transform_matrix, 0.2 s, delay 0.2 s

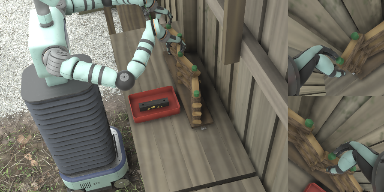R 600 -154 232, 2 0 -100, 100 0 2, 47, tips 12 10 104, 19 68 106, 5 70 105. L 604 95 232, 1 0 -100, -100 1 -1, 46, tips 12 -10 105, 19 -69 106, 5 -68 106. Base. Camera 285 -1520 1372, 6 70 -72, 97 -20 -11
right matrix: 0.002 1.000 0.017 0.600 1.000 -0.002 0.002 -0.154 0.002 0.017 -1.000 0.232; gripper: 0.047; thumb: 0.012 0.010 0.104; index: 0.019 0.068 0.106; middle: 0.005 0.070 0.105
left matrix: -0.007 -1.000 0.013 0.604 -1.000 0.007 -0.004 0.095 0.004 -0.013 -1.000 0.232; gripper: 0.046; thumb: 0.012 -0.010 0.105; index: 0.019 -0.069 0.106; middle: 0.005 -0.068 0.106
base: 0.000 0.000 0.000

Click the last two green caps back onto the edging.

right matrix: 0.002 1.000 0.003 0.572 1.000 -0.002 0.001 -0.166 0.001 0.003 -1.000 0.264; gripper: 0.060; thumb: 0.013 0.003 0.104; index: 0.020 0.076 0.105; middle: 0.006 0.076 0.105
left matrix: -0.006 -1.000 -0.001 0.571 -1.000 0.006 -0.003 0.123 0.003 0.001 -1.000 0.264; gripper: 0.060; thumb: 0.012 -0.003 0.105; index: 0.020 -0.076 0.106; middle: 0.005 -0.076 0.106
